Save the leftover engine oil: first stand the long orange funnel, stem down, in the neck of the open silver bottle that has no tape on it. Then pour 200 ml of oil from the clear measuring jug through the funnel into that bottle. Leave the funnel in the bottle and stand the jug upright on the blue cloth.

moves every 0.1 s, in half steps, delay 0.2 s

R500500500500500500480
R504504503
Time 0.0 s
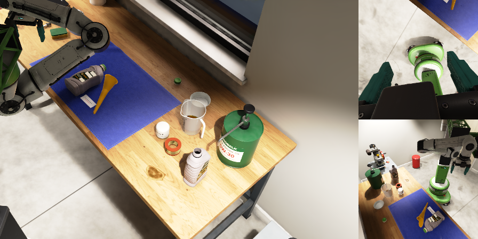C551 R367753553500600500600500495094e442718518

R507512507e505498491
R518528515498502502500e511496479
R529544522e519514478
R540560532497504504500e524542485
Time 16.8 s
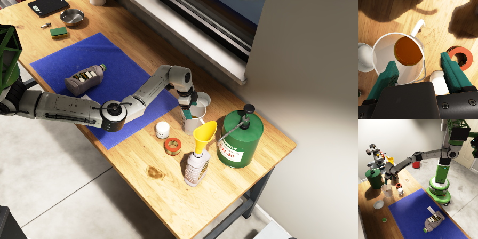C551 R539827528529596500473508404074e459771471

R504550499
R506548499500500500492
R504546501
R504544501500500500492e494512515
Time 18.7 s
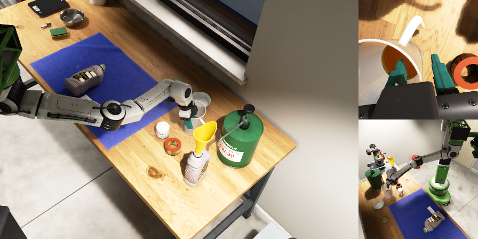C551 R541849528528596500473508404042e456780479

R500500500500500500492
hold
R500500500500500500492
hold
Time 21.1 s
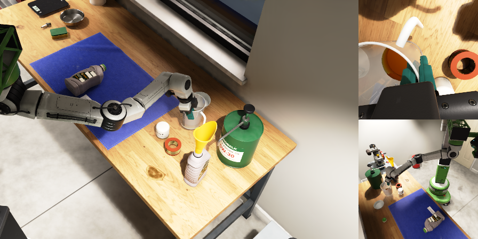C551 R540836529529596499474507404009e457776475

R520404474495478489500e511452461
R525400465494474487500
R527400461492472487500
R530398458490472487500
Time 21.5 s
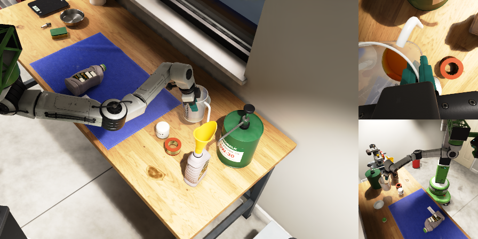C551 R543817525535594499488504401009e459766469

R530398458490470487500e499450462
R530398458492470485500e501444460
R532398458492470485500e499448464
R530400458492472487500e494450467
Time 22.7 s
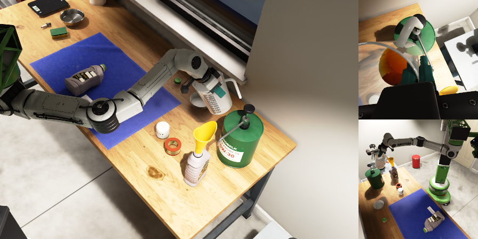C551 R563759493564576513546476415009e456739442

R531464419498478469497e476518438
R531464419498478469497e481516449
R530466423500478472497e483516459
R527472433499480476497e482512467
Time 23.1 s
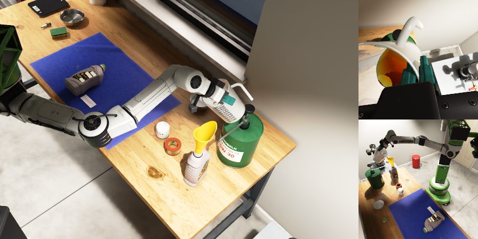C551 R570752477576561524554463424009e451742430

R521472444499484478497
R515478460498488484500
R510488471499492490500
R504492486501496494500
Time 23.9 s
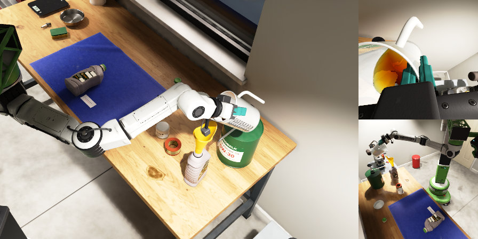C551 R576746463581547535556452433009e448745425

hold
hold
hold
hold
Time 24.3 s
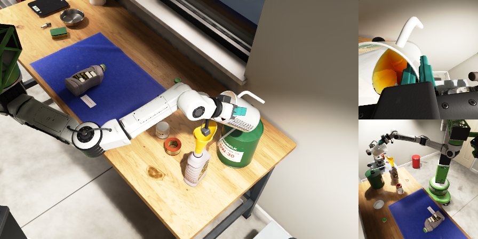C551 R576746463581547535556452433009e448745425

hold
hold
hold
hold
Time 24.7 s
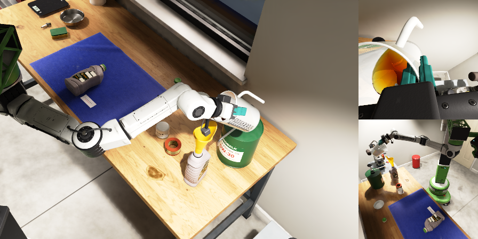C551 R576746463581547535556452433009e448745425

hold
R496496499503500492500
R492498499504500486500
R488502498504500484500
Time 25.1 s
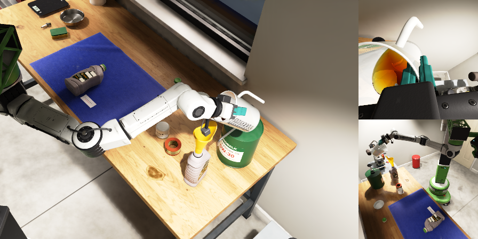C551 R576746463581546535556452433009e448745425

R488504498504500484500
R488506498504500486500
R490504499504498486500
R492500499504498486500
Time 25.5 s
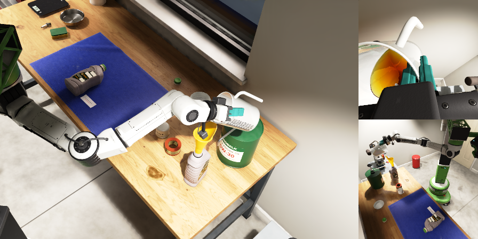C551 R574747463586537535550448431009e445751420

R492496499504500488500e490518487
R492496501501500490500e491514489
R492494499501500490500
R494496499503500492500
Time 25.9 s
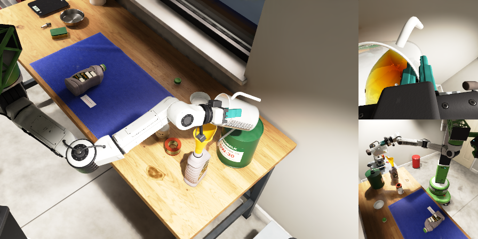C551 R572747463589529536546445431009e443757417

R496494499503500492500
R496494499
R498496500501500496500
hold
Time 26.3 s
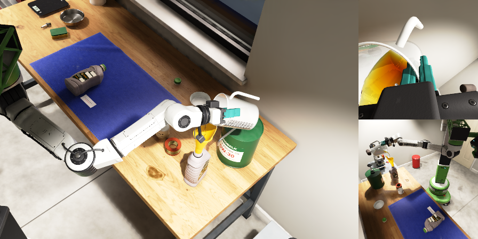C551 R571747463590524537543443430009e442761415

hold
R498498500
hold
hold
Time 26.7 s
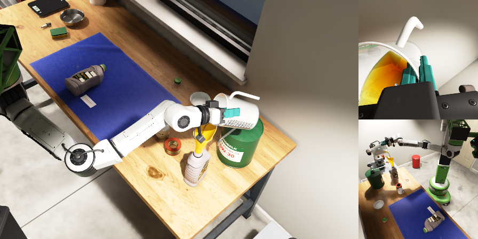C551 R571746463590523537543442431009e441761415

hold
hold
R500498498
hold
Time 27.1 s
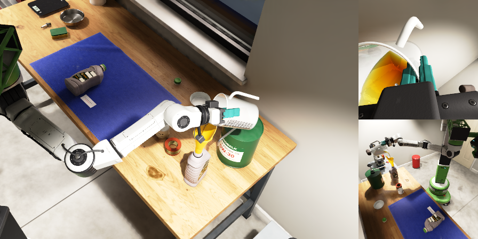C551 R571746463590523537543442431009e441761415

hold
hold
hold
hold
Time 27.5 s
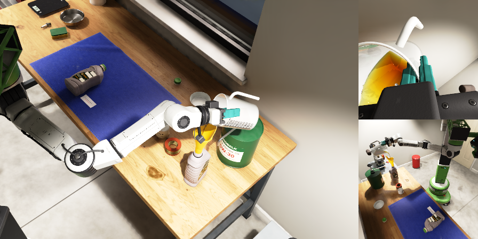C551 R571747462590523537543442430009e441761415

hold
R498496500503500496500
R496496499
R496496499501500494500
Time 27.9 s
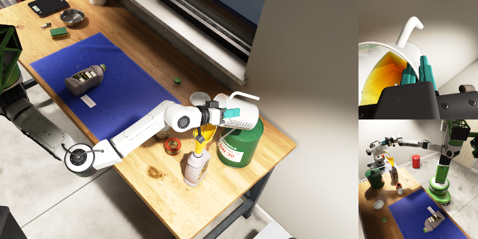C551 R571746463590523537543442430009e441761415

R496494499501500494497
R496496499503500494497
R496496499503500494497
R496498497501500494497
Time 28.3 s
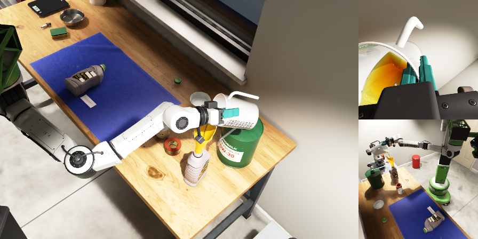C551 R570746462591520537541441430009e441764415

R496498499501500494497
R496496499501500494497
R496496499503500494497
R496496497503500494497
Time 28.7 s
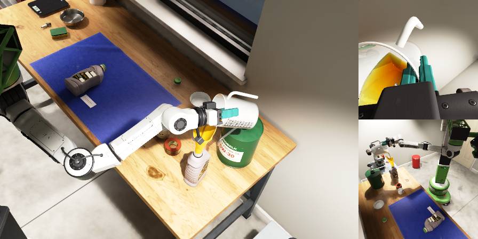C551 R569746462592516537538440430009e440767415

R496498497501500494497
R496496499501500494497
R494496499501500494497
R494498501503500494497
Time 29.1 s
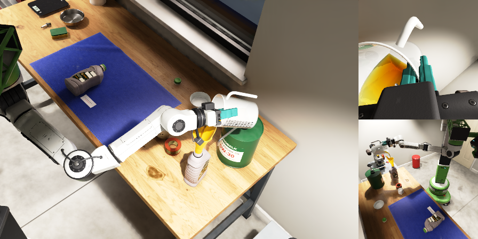C551 R569746462592513537536439430009e439769415

R496498499503500494497
R496498499501500494497
R496496499501500494497
R496498499503500494497
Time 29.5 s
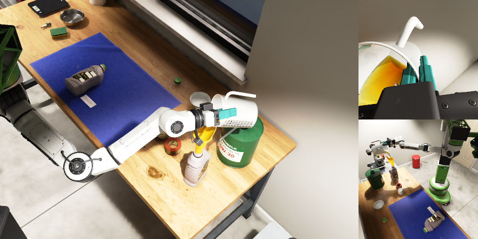C551 R568745462593509537534438429009e439772415

R496498501503498494497
R496498499501498494497
R496498499501500494497
R496498499501500496497
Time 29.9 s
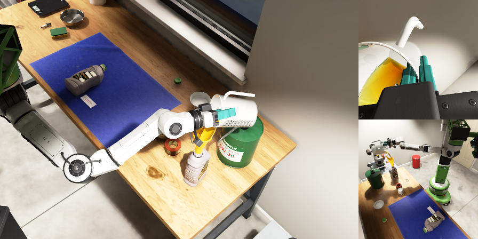C551 R567745462593506537532438429009e438775415

R494498501501500496497
R494496497501500494497
R496500499503500494497
R496500499503500494497
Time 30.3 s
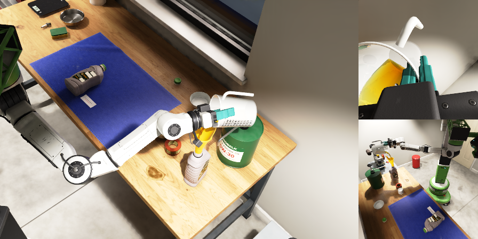C551 R566745462593503537531436429009e437777415

R496500501501500494497
R496498499501500494497
R496498499503500494497
R496498499503500494497
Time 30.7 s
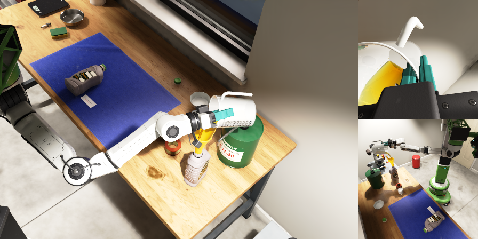C551 R565745462593499537528436429009e437780416

R496498499501500494497
R496496499501500496497
R498498500500500498497
R500498500500500500497
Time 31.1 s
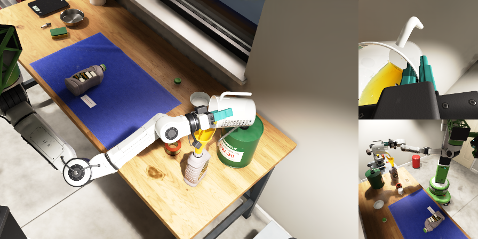C551 R565745462593496537526435428009e436783417

R500500500500500500497
R498498500500500500497
R498498500502500500497
R500498500502500498497
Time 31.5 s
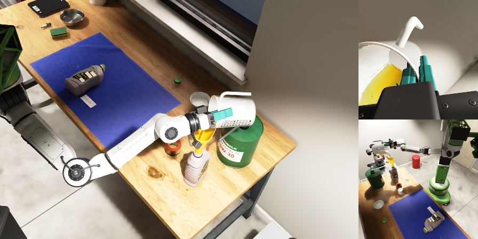C551 R565745462593496537526435428009e436783417

R500500500500500498497
R500498500500500500497
R500498500500500502497
R508498501499500508497
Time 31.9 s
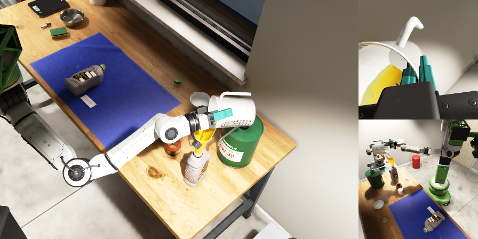C551 R565745462593496537526435428009e436783417

R518498502498500518497
R524498503496500528497
R528504504498500534497
R528510502497500538497e524394499
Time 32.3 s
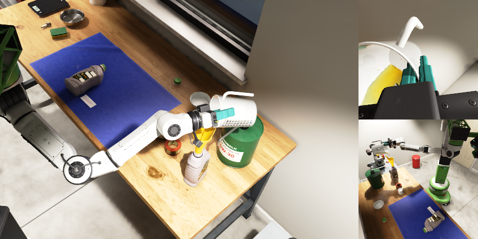C551 R567745462593505537532437429009e437777416

R524512501495500536497
R512504500497500522497
R504502503499500508497
hold
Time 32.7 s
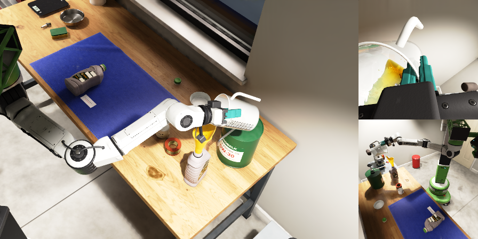C551 R573747463588530537547445431009e442757416

hold
hold
hold
hold
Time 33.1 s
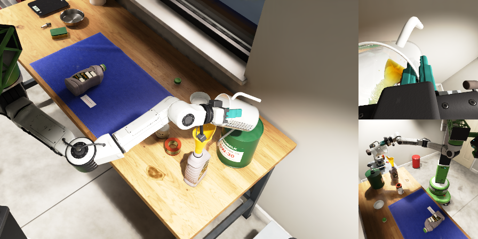C551 R573748463588531537548445431009e443755416

hold
hold
hold
hold
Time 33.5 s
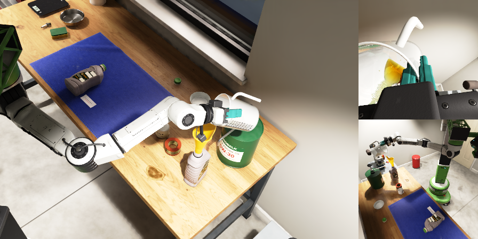C551 R573748463588531537548445431009e443755416

hold
hold
hold
hold
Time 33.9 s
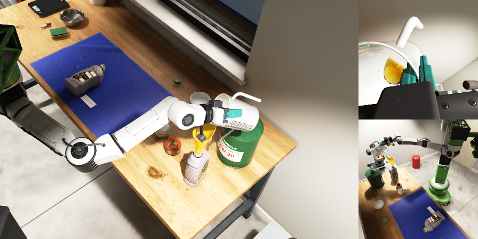C551 R573748463588531537548445431009e443755416

hold
hold
hold
hold
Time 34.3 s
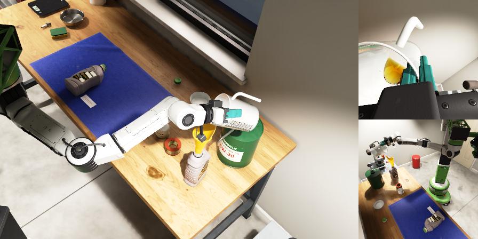C551 R573748463588531537548445431009e443755416

hold
hold
hold
hold
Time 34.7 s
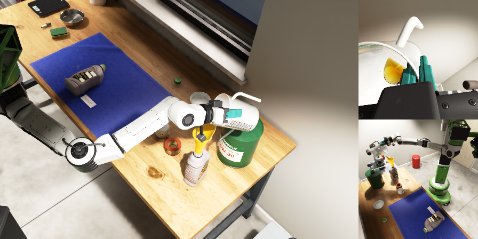C551 R573748463588531537548445431009e443755416

hold
hold
hold
hold
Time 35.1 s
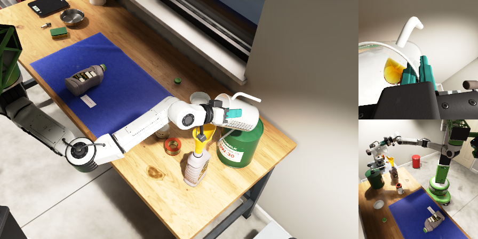C551 R573748463588531537548445431009e443755416

hold
hold
hold
hold
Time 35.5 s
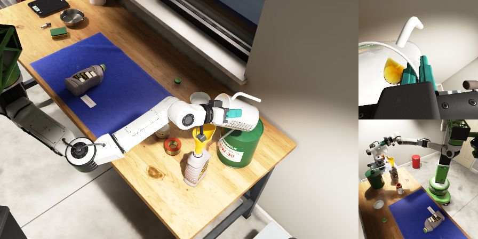C551 R573748463588531537548445431009e443755416

hold
hold
hold
hold
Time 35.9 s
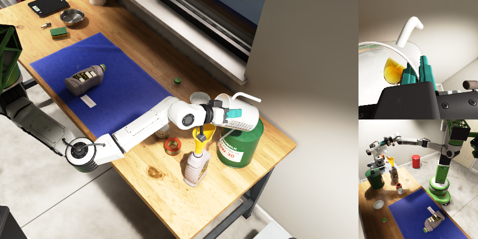C551 R573748463588531537548445431009e443755416

hold
hold
hold
hold
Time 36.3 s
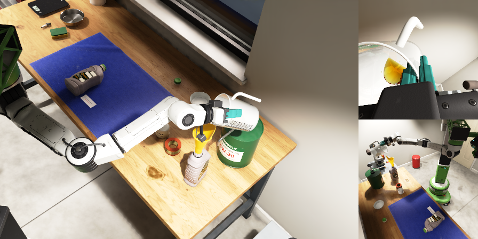C551 R573748463588531537548445431009e443755416

hold
hold
hold
R502498500501500504500
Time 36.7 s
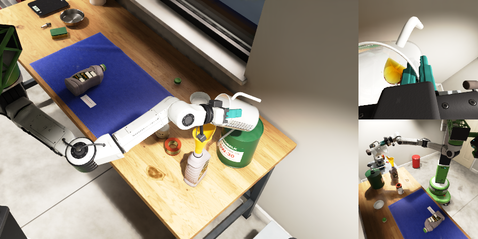C551 R573748463588531537548445431009e443755416

R504496501501502508500
R508492501502502514500
R508488503503502521500
R503472508503502525500
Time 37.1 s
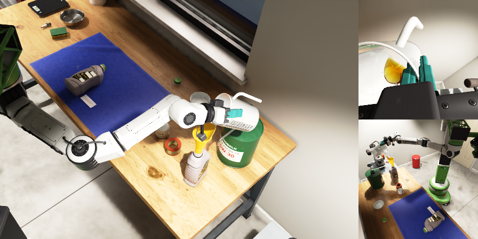C551 R573747463587535536550448431009e444753417

R494452515501502522497
R481430524500500518497
R470416526500500514497e503426521
R464406528500500512497e496424518
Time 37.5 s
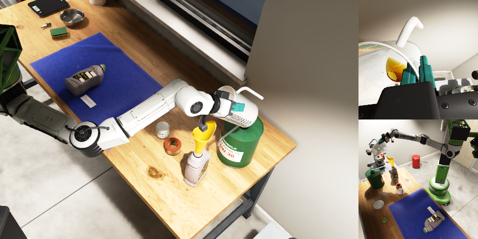C551 R573739466579549536558458430009e448739424

R462406531498498512500e495428524
R463416535498498512500e500436530
R461432537499498510500e499448524
R460468541501500510500e495468507
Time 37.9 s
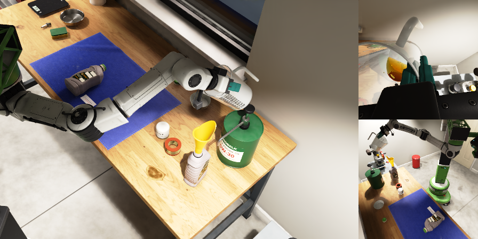C551 R566722471575556536561462431009e447727428

R459504547500502512500
R459544551500504514500
R456570557500506514500
R456582559500506514500e500522484
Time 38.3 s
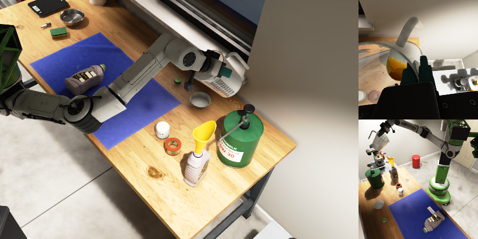C551 R558718481570562535564467430009e446720430

R456584561500504514500e501520490
R456584561502504514500e505522495
R456584561502506514500
R456584561500506516500
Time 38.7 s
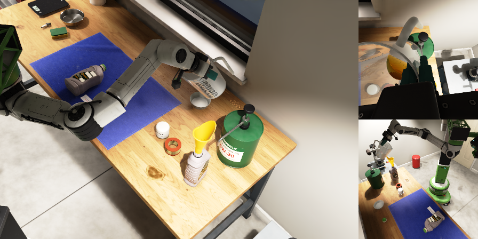C551 R548735493565569532564474428009e446724427

R456586561500504516500
R456584561500504514500e516526516
R456584561500506514500e514520518
R456582561500506514500e517522524
